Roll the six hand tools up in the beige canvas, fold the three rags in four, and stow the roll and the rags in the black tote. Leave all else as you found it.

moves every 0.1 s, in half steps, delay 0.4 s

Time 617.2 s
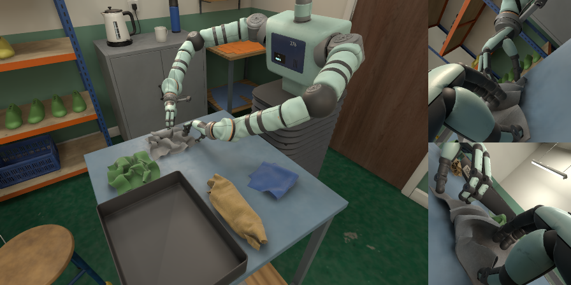C537 R452636459501585448503448415035t512517604i518565605m503565605e473575560 L475637441456585529571552453036t513484604i517435605m503435605e569574397

R534500517503474499500 L534500488497520498500t500507500
R534500517503474499500t502493501 L532500490498520496500
R535502520504474500500 L532500490498520496500t500507501
R533502519503476502500 L532500490498520499500
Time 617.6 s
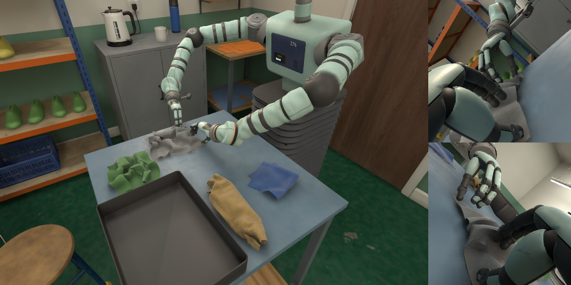C537 R459636462511587451519450416037t512515604i518565605m503565605e472571559 L482637439463586534564550442036t513484605i517435605m503435605e567566396

R526502514502482501500 L526500493498516499500t500507501
R520502510501486498500t503494500 L518500495498510499500
R513502506 L511502497498506499500
L504502500t501507500
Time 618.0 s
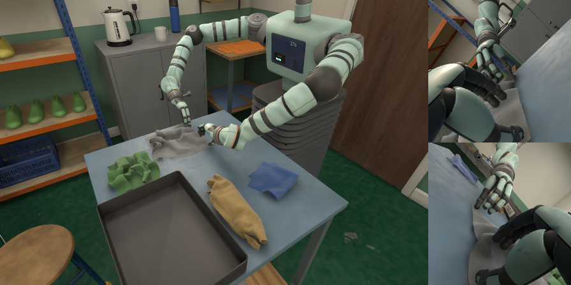C537 R466636466519588456536452420038t512514604i518565605m503565605e472568558 L489637436470588537555548432037t513485604i517435605m503435605e567562396

Rt503494501
hold
Rt504495501
hold
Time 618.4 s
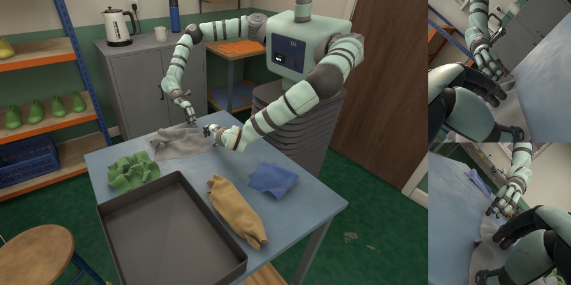C537 R470636468523588459544453423039t512514604i518565605m503565605e472567557 L493637435474588539550547427037t512485605i517435605m503435605e568560396

R504502500503498502500 L503502499498500499500
R508504503507498504500 L509502494495498497500t502508500
R511504502513498506500 L515502491488498493500
R512506503518498509500 L519504488484498488500
R512506500521498511500t502494500 L515506491481498486500
